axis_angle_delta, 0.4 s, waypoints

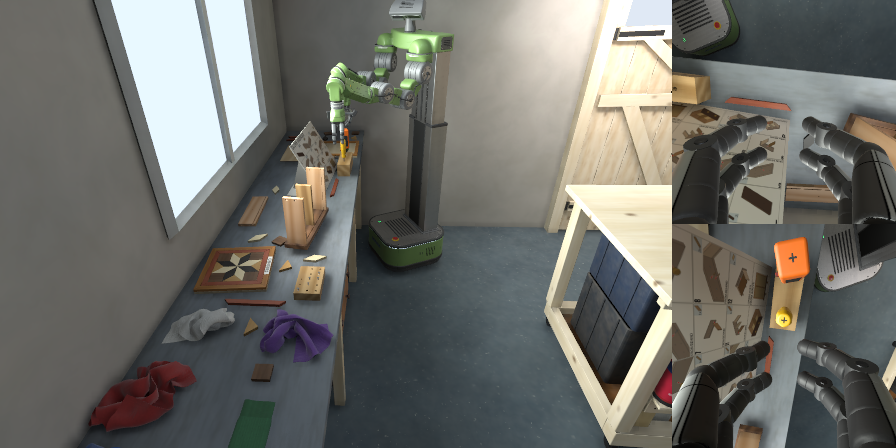R 515 189 1115, 0 0 -100, -96 29 0, 26, tips 18 -21 146, 18 21 147, -18 21 146, -18 -21 146. L 618 420 1112, 0 0 -100, 36 93 0, 34, tips 18 25 146, 18 -25 146, -18 -25 147, -18 25 146. Base. Camera 1206 2131 1729, -26 -82 -51, -94 33 -5

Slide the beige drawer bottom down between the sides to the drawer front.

right position: 0.8 -1.2 0.1; rotation: 0.64 0.77 -0.01 0.5; gripper: 2.0; thumb: 0.0 0.4 0.0; index: 0.0 -0.5 0.0; middle: 0.0 -0.5 0.0; ring: 0.0 0.5 0.0
left position: 0.1 -1.4 -0.3; rotation: 0.35 -0.24 -0.91 2.2; gripper: 2.9; thumb: 0.0 -0.4 0.0; index: 0.0 0.4 0.0; middle: 0.0 0.5 -0.1; ring: 0.0 -0.4 0.0
